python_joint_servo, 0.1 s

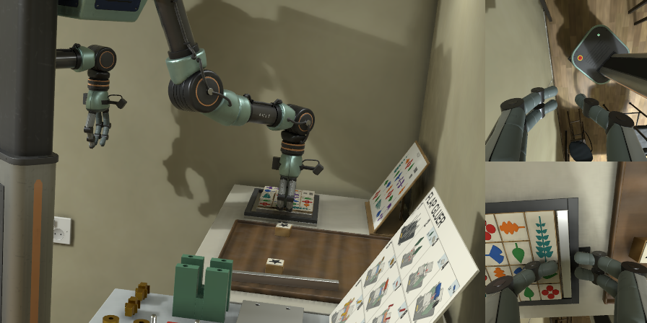R joints 13 7 69 8 -83 135, 477 -290 31, -2 1 -100, -73 -68 0, 21, tips 0 -20 130, 12 19 131, -12 19 131. L joints -36 -3 129 -3 -93 33, 221 230 118, 0 0 -100, -82 -58 0, 25, tips 0 22 145, 12 -21 146, -12 -21 146. Torso joints 894. Base. Camera -864 -1630 560, 65 73 -21, 76 -64 9
right.servo_j([0.230, 0.120, 1.198, 0.132, -1.445, 2.349])
right.gripper.move(0.021)
right.move_thumb(0.000, -0.020, 0.130)
right.move_index(0.012, 0.019, 0.131)
right.move_middle(-0.012, 0.019, 0.131)
left.servo_j([-0.637, -0.060, 2.256, -0.051, -1.620, 0.575])
left.gripper.move(0.025)
left.move_thumb(0.000, 0.022, 0.145)
left.move_index(0.012, -0.021, 0.146)
left.move_middle(-0.012, -0.021, 0.146)
torso.move(0.894)
base.move(0.000, 0.000, 0.000)

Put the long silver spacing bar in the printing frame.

right.servo_j([0.224, 0.123, 1.221, 0.134, -1.462, 2.351])
right.gripper.move(0.022)
left.servo_j([-0.638, -0.060, 2.256, -0.051, -1.620, 0.575])
left.gripper.move(0.026)
left.move_thumb(0.000, 0.023, 0.145)
